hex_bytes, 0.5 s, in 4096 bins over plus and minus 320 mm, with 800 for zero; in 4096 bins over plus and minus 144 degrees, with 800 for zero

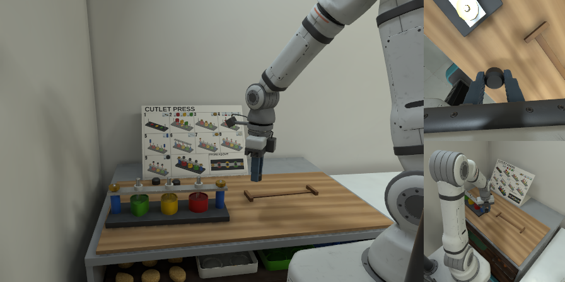R 137 325 763, 0 100 0, 40 0 92, 29. Base. Camera 469, 1 29 96, 100 -3 0

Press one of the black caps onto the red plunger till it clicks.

AC36BF6BB7FC80095ED48800800800
